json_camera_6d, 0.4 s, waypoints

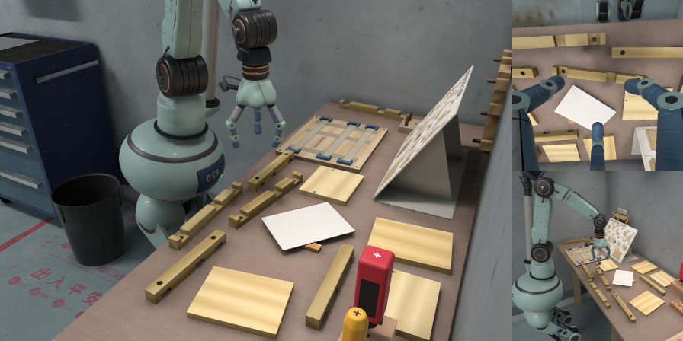R 3 -79 1039, 2 87 49, 88 -25 40, 84, tips 0 -56 147, 41 24 147, -41 24 147. Base. Camera 620, -2 -87 -48
{"arm": {"position": [0.003, -0.079, 1.039], "rotation": [-0.470, -0.422, 0.775, 0.882, -0.247, 0.401], "gripper": 0.084, "thumb": [0.000, -0.056, 0.147], "index": [0.041, 0.024, 0.147], "middle": [-0.041, 0.024, 0.147]}, "base": [0.000, 0.000, 0.000]}

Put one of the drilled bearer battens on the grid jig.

{"arm": {"position": [-0.033, -0.043, 1.032], "rotation": [-0.189, -0.475, 0.860, 0.982, -0.111, 0.154], "gripper": 0.058, "thumb": [0.000, -0.039, 0.147], "index": [0.030, 0.017, 0.147], "middle": [-0.030, 0.017, 0.147]}, "base": [0.000, 0.000, 0.000]}
